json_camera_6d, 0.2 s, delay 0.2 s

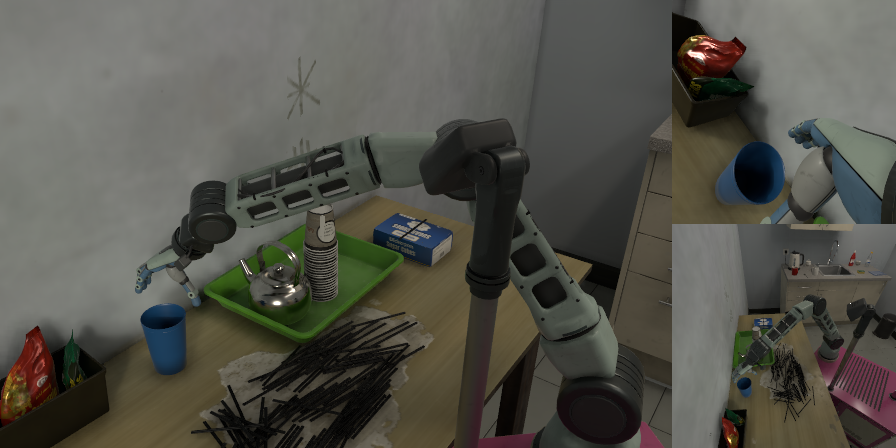R -306 132 1206, 0 88 48, -93 -18 32, 81, tips 13 -20 98, 18 99 99, 3 100 99, -11 100 97, -24 97 79. Camera 852, 0 -88 -48
{"arm": {"position": [-0.306, 0.132, 1.206], "rotation": [-0.370, 0.443, -0.816, -0.929, -0.178, 0.325], "gripper": 0.081, "thumb": [0.013, -0.020, 0.098], "index": [0.018, 0.099, 0.099], "middle": [0.003, 0.100, 0.099], "ring": [-0.011, 0.100, 0.097], "little": [-0.024, 0.097, 0.079]}}

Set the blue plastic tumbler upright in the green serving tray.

{"arm": {"position": [-0.315, 0.144, 1.206], "rotation": [-0.370, 0.443, -0.816, -0.929, -0.178, 0.324], "gripper": 0.081, "thumb": [0.013, -0.020, 0.098], "index": [0.018, 0.099, 0.098], "middle": [0.003, 0.100, 0.099], "ring": [-0.011, 0.100, 0.097], "little": [-0.024, 0.097, 0.079]}}
